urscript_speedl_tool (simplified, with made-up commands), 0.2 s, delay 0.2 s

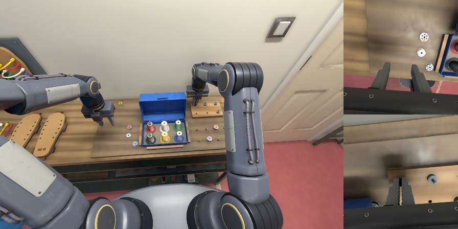R 135 665 574, 0 100 0, 100 0 7, 4. L -290 572 376, 0 100 0, 100 0 7, 40. Base. Head -4 53. Camera 716, 0 80 59, 100 0 0

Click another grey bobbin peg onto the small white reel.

right: speedl(in_tool([-0.084, -0.001, -0.134, 0.00, 0.00, 0.00]), a=5)
right: rq_move(255)
left: speedl(in_tool([0.000, 0.000, 0.000, 0.00, 0.00, 0.00]), a=5)
left: rq_move(161)
set_base([0.000, 0.000, 0.00])
set_head([0.00, 0.00])
